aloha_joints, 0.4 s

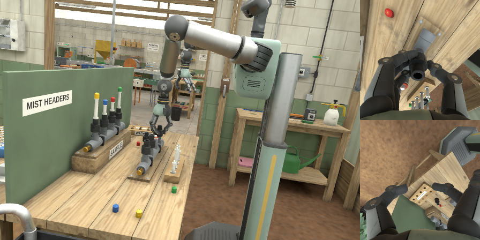R joints 133 69 -131 117 -84 13 -8, 436 -401 283, 1 0 -100, -78 62 0, 47, tips 0 -33 129, 23 103 129, 0 31 130, -23 103 129. L joints 106 17 -132 108 -50 4 -159, 467 101 113, 0 0 -100, -90 -43 0, 32, tips 0 22 144, 23 -14 144, 0 -28 147, -23 -12 143. Torso joints 815. Base. Camera 238 1387 483, 10 -97 -22, -98 -13 12
[1.844, 0.302, -2.303, 1.882, -0.877, 0.067, -2.767, 0.25, 0.000, 0.022, 0.144, 0.023, -0.014, 0.144, 0.000, -0.028, 0.147, -0.023, -0.012, 0.143, 2.329, 1.208, -2.284, 2.045, -1.460, 0.219, -0.141, 0.37, 0.000, -0.033, 0.129, 0.023, 0.103, 0.129, 0.000, 0.031, 0.130, -0.023, 0.103, 0.129, 0.815, 0.000, 0.000, 0.000]

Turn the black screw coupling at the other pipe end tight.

[1.832, 0.313, -2.292, 1.863, -0.887, 0.077, -2.701, 0.28, 0.000, 0.023, 0.143, 0.023, -0.016, 0.144, 0.000, -0.031, 0.147, -0.023, -0.014, 0.143, 2.327, 1.206, -2.284, 2.042, -1.459, 0.220, -0.142, 0.37, 0.000, -0.033, 0.129, 0.023, 0.103, 0.129, 0.000, 0.031, 0.130, -0.023, 0.103, 0.129, 0.815, 0.000, 0.000, 0.000]
